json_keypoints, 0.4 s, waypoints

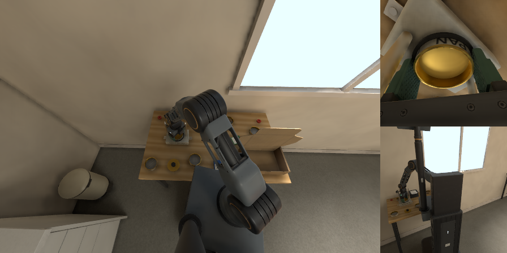R 379 356 56, -1 0 -100, 90 -44 -1, 75. Base. Head 13 58. Camera 7 182 782, 52 12 -85, 23 -97 0
{"arm": {"points": [379.4, 356.1, 175.7, 336.3, 377.2, 55.9, 421.2, 335.2, 55.5]}, "base": [0.0, 0.0, 0.000], "head": [0.228, 1.007]}

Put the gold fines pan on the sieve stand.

{"arm": {"points": [379.5, 356.3, 175.7, 330.7, 379.8, 55.8, 427.3, 332.0, 55.6]}}
